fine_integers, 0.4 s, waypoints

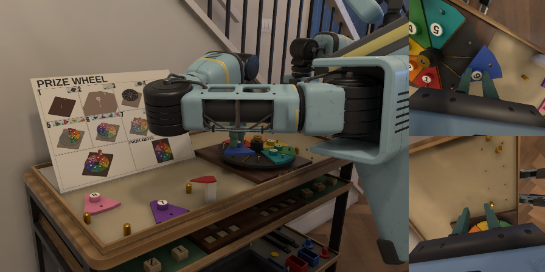R 450 -140 140, 0 0 -100, -100 0 0, 33. L 410 190 104, 0 1 -100, -21 98 1, 24. Base. Camera -234 851 408, 73 -61 -30, -64 -77 2
44951,-14029,13991,22147,-22218,4,3318,40983,18957,10388,-3287,31203,130,2417,0,0,0

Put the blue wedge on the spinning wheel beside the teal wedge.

44954,-14128,13998,22178,-22266,-44,3318,38446,12750,9588,-154,31385,28,1318,-30,-70,-4
